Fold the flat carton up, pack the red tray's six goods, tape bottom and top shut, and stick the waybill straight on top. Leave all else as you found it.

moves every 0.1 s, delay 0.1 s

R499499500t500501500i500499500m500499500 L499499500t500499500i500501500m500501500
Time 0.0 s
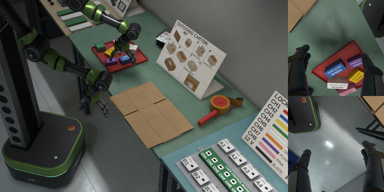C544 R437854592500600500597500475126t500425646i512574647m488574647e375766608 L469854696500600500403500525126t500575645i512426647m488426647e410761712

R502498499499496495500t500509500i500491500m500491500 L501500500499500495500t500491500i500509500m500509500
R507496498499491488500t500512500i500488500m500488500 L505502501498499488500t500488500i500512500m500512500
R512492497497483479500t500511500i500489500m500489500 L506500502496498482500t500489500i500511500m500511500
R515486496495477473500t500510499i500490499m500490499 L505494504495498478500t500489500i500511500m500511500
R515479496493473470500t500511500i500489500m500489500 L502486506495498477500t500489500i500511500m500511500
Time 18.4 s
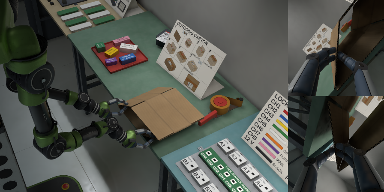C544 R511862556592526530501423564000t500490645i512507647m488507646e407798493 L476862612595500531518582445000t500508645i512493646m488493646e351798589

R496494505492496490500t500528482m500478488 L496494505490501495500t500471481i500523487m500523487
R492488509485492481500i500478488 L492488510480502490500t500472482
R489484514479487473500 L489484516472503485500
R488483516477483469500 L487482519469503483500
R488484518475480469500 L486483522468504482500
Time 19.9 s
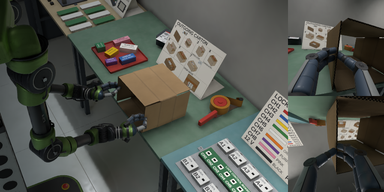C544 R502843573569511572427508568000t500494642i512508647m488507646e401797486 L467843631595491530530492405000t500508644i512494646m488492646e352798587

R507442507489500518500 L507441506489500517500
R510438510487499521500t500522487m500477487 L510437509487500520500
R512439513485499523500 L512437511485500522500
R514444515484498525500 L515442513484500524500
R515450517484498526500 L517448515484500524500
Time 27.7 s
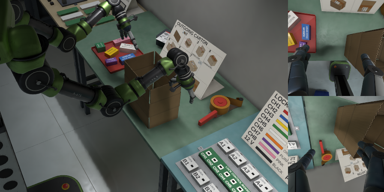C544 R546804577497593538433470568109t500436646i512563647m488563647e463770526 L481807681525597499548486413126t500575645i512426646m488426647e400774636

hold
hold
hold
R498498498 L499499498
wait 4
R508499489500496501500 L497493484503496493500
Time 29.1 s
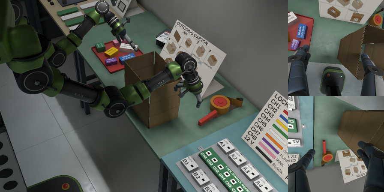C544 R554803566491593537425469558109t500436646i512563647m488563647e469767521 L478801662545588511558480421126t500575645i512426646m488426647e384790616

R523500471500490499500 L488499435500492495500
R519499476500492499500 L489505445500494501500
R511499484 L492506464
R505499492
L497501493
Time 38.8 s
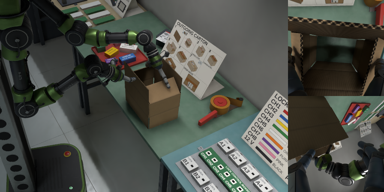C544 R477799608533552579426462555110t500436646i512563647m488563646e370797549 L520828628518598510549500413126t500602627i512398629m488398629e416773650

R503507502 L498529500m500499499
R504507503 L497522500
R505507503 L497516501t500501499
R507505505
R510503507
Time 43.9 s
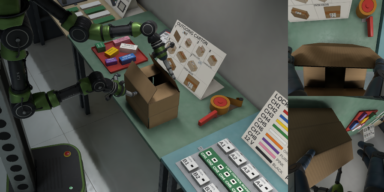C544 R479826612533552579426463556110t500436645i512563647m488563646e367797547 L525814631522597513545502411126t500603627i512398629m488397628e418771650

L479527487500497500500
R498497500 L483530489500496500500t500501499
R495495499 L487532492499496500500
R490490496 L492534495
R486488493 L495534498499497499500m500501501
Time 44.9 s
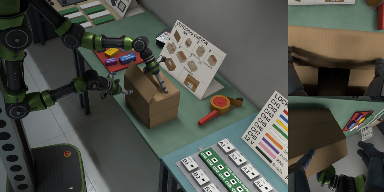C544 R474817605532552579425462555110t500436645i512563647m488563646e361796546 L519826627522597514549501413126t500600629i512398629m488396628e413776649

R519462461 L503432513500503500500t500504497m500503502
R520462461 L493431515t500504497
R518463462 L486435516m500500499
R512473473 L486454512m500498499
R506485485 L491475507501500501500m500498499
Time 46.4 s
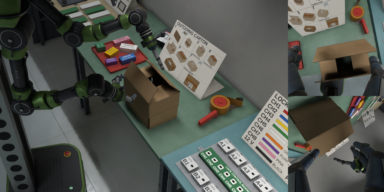C544 R482804580541542581447439559078t500453645i512548647m488548646e367797553 L519795635544588519517513402126t500588638i512414639m488412638e411777652

R496513465525528522500t500506500i500488500m500488500 L505480503524539477500t500486507i500513506m500514507
R496512466525527521500t500505500i500495500m500495500 L504481502526539478500t500487504i500513503m500515504
R496513467525527520500t500504500i500495500m500495500 L502481502527538478500t500487501i500510501m500512502
R496513467525527520500t500508499i500495499m500495499 L501482502529537478500t500495500m500506500
R496513467525526520500t500502500i500498500m500498500 L499483502530536479500t500496500i500504500m500504500
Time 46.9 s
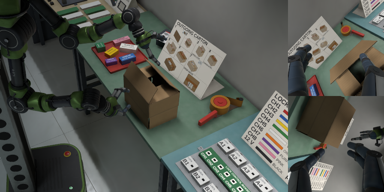C544 R481809566562528573491410542055t500464645i512536647m488536646e363796556 L522786635578562511474548416117t500567646i512433647m488433647e405782653

R496512467524526519500t500508499i500494499m500494499 L498485502531536479500t500497501i500504501m500503501
R495513468524525519500t500498501i500501501m500501501 L496487502532536480500t500490502i500508502m500508502
R495512468524525518500i500501500 L495489502533536481500t500498501i500503501m500502501
R494512468525525518500 L493491502534535483500t500493501i500506501m500506501
R494512468525525517500t500498500i500501500m500501500 L492493501534535484500t500504499i500497499m500497499
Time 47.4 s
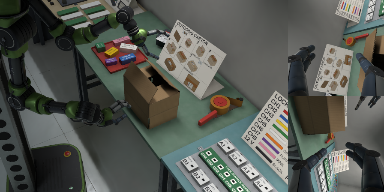C544 R480815552579524556526403505050t500466646i512533647m488533647e363796559 L521780636593536488462586465105t500561647i512440648m488439648e400785655

R494512468525524517500 L490496500534535485500i500496499
R493512468525524517500 L488499500535535485500
R493511468525524517500 L487502500535535486500t500502499
R492511468526524517500 L486504499536535487500t500501499
R492511467526524516500 L484506498536535488500
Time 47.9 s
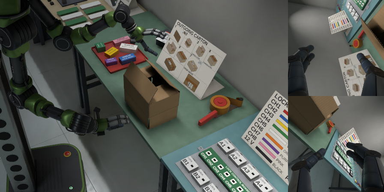C544 R477820538589528536541419459052t500465645i512534647m488534647e365796561 L517779635586529458480595526111t500564646i512436647m488436647e397787657

R492512466526524516500 L483508497536536489500
R492512466525524516500 L481509497535537489500
R492512465525524516500 L480510497535537490500
R491512465525524515500 L479512497534537490500
R491513464526524515500 L478512496534537491500
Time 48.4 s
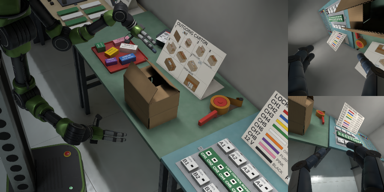C544 R474825523591539517535451421052t500465645i512534647m488534647e369797561 L510783633564544437520570569111t500565645i512436647m488436647e395788658

R491513464526524515500 L477513496534538491500
R491513463526523514500 L477512496534538491500
R490513464526523514500 L477513497534539491500
R490512464526522513500 L478512498533538491500
R490510468524520512500 L480511500530535491500
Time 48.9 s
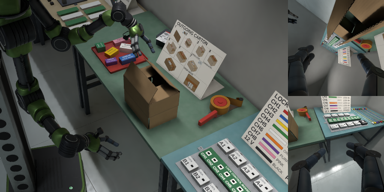C544 R471831508585553504511490401052t500465645i512534647m488534647e374797557 L501789632536569437567529569111t500565645i512436647m488436647e394788657

R491508473521517510500 L484509501526529492500
R493505483514511507500 L489505502517520495500
R496502491
L497500501503504499500
L499500501
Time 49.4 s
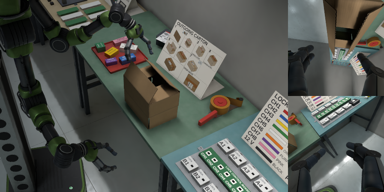C544 R468834499579561503493513401052t500465645i512534647m488534647e377798554 L496792632523583449587506548111t500565645i512436647m488436647e393789657

hold
hold
B502499503
B509495511
B519490523
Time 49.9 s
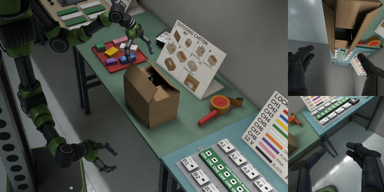C544 R470834500579561503494513401052t500465645i512534647m488534647e379798554 L496792634524583449587505549111t500565645i512436647m488436647e394789657

B529486534
B538482545
B546478554
B552475561
B556474566
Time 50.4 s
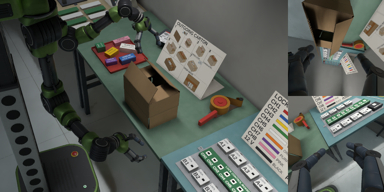C544 R515834523577561519514513402052t500465645i512534647m488534647e410798556 L514793658533583455575505566111t500565645i512436647m488436647e406789660

B558474569
B558474569
B557474568
B554475564
B549477558
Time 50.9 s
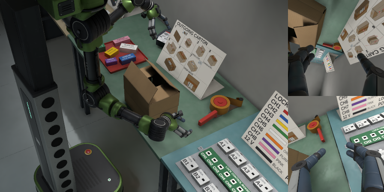C544 R559834559570561536536513408052t500465645i512534647m488534647e453798569 L527793691543583464559505581111t500565645i512436647m488436647e423789669

B542480550
B533484541
B524488530
B514493518
hold
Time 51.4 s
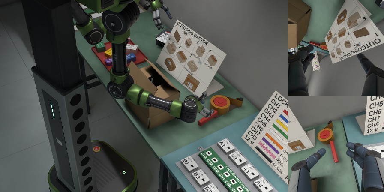C544 R580834585565562545548513413052t500465645i512534647m488534647e474798581 L530793712547583470547506588111t500565645i512436647m488436647e430789675

hold
hold
hold
hold
hold
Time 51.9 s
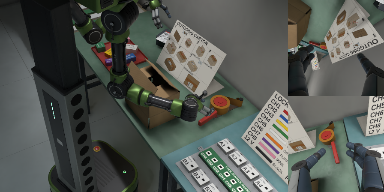C544 R580834585565561545548513413052t500465645i512534647m488534647e474798581 L530792711548583470547505588111t500565645i512436647m488436647e430789675

hold
hold
hold
R506507509495497506500
R515517520490493513500
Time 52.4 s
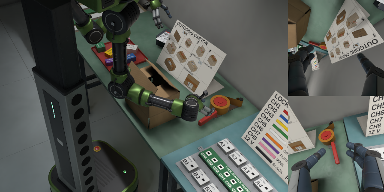C544 R580835585564563545548513414052t500465645i512534647m488534647e475798580 L530792711548583470547505588111t500565645i512436647m488436647e430789675

R526527532483489521500
R531532539479488526500
R533534542474489529500
R532531542472490529500 L499499500
R525523536474490526500
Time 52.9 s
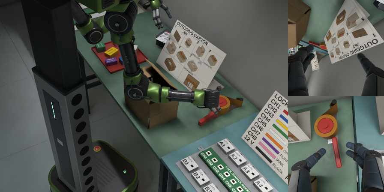C544 R592849600530591530558508419052t500465645i512534647m488534647e499795577 L530793711547583470547505588111t500565645i512436647m488436647e430789675

R517514528478489522500
R508506517486491515500
hold
hold
R498498500
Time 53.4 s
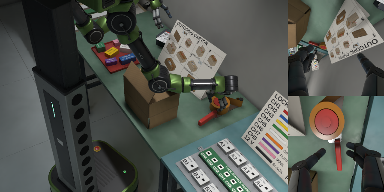C544 R596853607507599513565505424052t500465645i512534647m488534647e517788582 L530793711547583470547505588111t500565645i512436647m488436647e430789675

hold
hold
hold
hold
R499498501
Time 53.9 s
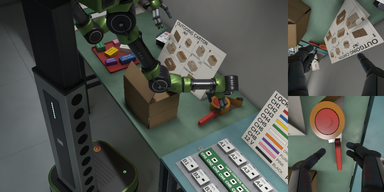C544 R596853607507599513565505424052t500465645i512534647m488534647e517788582 L530793711547583470547505588111t500565645i512436647m488436647e430789675

hold
hold
hold
R499513499495500502500t500504500i500496500m500496500
R499527497492499504500t500505500i500495500m500495500
R499536498490499506500t500505500i500495500m500495500
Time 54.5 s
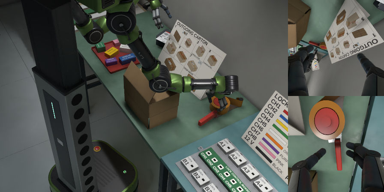C544 R596856607505599509565503424047t500468646i512532647m488531647e519787582 L530792711547583470547505588111t500565645i512436647m488436647e430789675

R499535499491499505500t500505500i500495500m500495500
R499529499493500503500t500505500i500495500m500495500
R498522499t500505500i500495500m500495500
R498513499t500505500i500495500m500495500
R498506500t500505500i500495500m500495500
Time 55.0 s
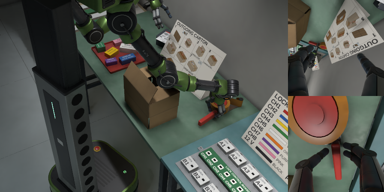C544 R596869606500600500565500424033t500475646i512524647m488524647e526783584 L530793711547583470547505588111t500565645i512436647m488436647e430789675

Rt500505500i500495500m500495500
Rt500505500i500495500m500495500
Rt500505500i500495500m500495500
Rt500505500i500495500m500495500
Rt500505500i500498500m500494500
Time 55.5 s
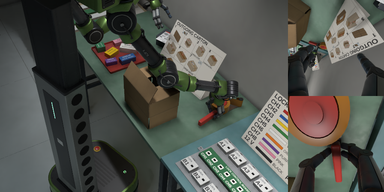C544 R596869606500600500565500424020t500482646i512518647m488518647e526783584 L530793711547583470547505588111t500565645i512436647m488436647e430789675

Rt500506497i500495498m500495498
Rt500518491i500486494m500486494
Rt500528484i500477490m500477489
Rt500530483i500476489m500476488
Ri500476489m500475489
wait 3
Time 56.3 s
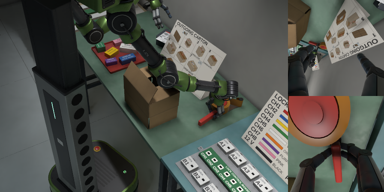C544 R596869606501600500565500424016t500484644i512517646m488517646e526783585 L530793711547583470547505588111t500565645i512436647m488436647e430789675

hold
R499497500
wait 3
R494492512509510507500
R489486525517520514500
R487481535523527519500
R487478538525530521500
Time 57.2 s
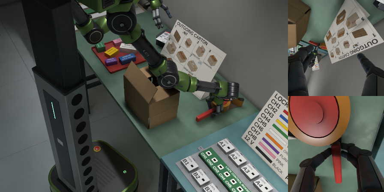C544 R594866613490598515551517415016t500484644i512517646m488516646e527783583 L530793711547583470547505588111t500565645i512436647m488436647e430789675

R491475538526531521500
R495473537527531521500
R500472536527531521500
R505471533527532521500
R510469530527532521500
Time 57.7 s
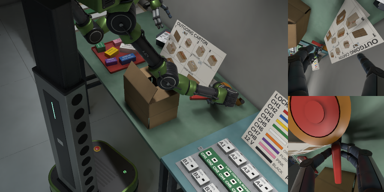C544 R593856629479581555501557418016t500484644i512517646m488516646e526783581 L530793711547583470547505588111t500565645i512436647m488436647e430789675

R513469528527532521500
R518469523527531521500t500528485i500475489m500476489
R522469518527532521500
R527470513527532520500
R529471509526532520500
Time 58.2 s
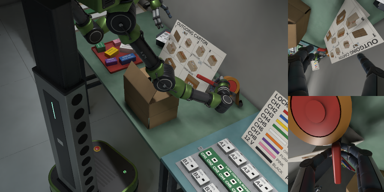C544 R603842640495545589447574459016t500484644i512517646m488516646e522786581 L530793711547583470547505588111t500565645i512436647m488436647e430789675

R531473504526532520500
R532474499526532520500
R534477493526532521500
R535480488526532521500
R535483484526532520500
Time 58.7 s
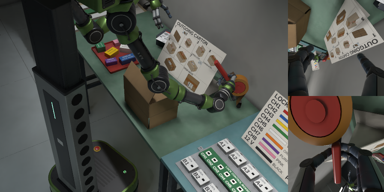C544 R616833639524516596422561509016t500484644i512517646m488516646e515789582 L530793711547583470547505588111t500565645i512436647m488436647e430789675

R533483482525531519500
R524473485519523515500
R514462491512514509500
R505465496505507504500
R500477498
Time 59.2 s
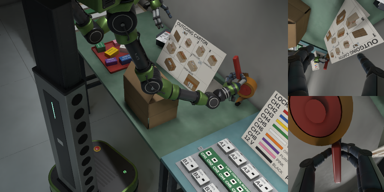C544 R627822633550501586420538546016t500484644i512517646m488516646e506793583 L530793711547583470547505588111t500565645i512436647m488436647e430789675

hold
hold
hold
hold
R494490499494497490500
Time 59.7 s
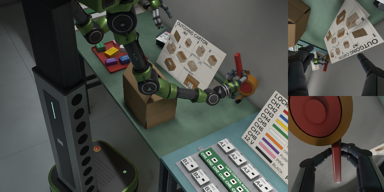C544 R627821633551501586420538547016t500484644i512517646m488516646e505793583 L530793711547583470547505588111t500565645i512436647m488436647e430789675

R488483498487494480500
R482477498479491470500
R477477499474488464500
R474478500471486461500 L499498500
R473481501469486460500
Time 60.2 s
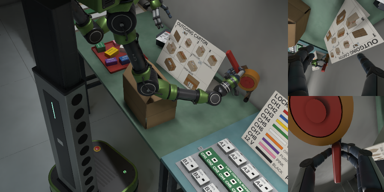C544 R620814633541509591437575521016t500484644i512518646m488516646e504793581 L530792711547583470547505588111t500565645i512436647m488436647e430789675

R474484502468487460500
R477485503468487460500t500527486i500474487m500475488
R480485504469488459500
R483485505470490458500
R486484505470492457500
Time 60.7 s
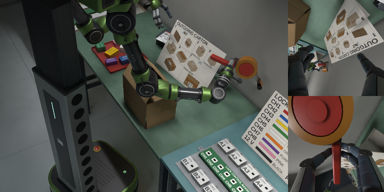C544 R611808634537529588487596474016t500484644i512518646m488516646e503794580 L530792711547583470547505588111t500565645i512436647m488436647e431789675

R489483505471493456500 L498498500
R492481506472494456500
R495480506473495455500
R496479506474497455500
R497478506474498454500 L499499500
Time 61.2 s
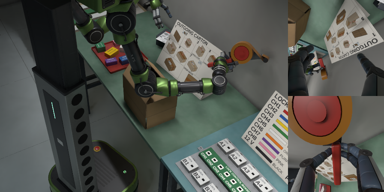C544 R609802636552537577543567440016t500484644i512518646m488516646e501794580 L530792711547583470547505588111t500565645i512436647m488436647e431789675

R497478505475498454500
R498479504475499454500
R497480503475499455500
R497481502474499455500 L498498499
R497482500473499456500
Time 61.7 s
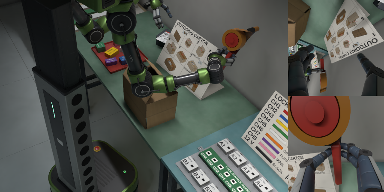C544 R610794638571524566568504427016t500484644i512517646m488516646e497795581 L531792711547583470547505588111t500565645i512436647m488436647e431789676

R496483499472500457500
R496483498472499457500 L499499500
R495484498471498458500 L499499500
R495484497470497459500
R495484497469497460500
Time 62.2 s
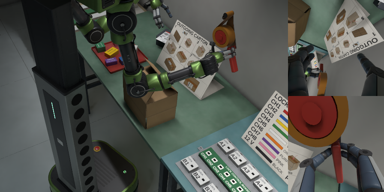C544 R609788637578505562550437441016t500484644i512516646m488517646e491797581 L531792711547583470547505588111t500565645i512436647m488436647e431789676

R495483498468496460500
R496481498467495461500 L499498500
R495479499466494463500
R496478500465494464500
R496477500464493465500i500477489
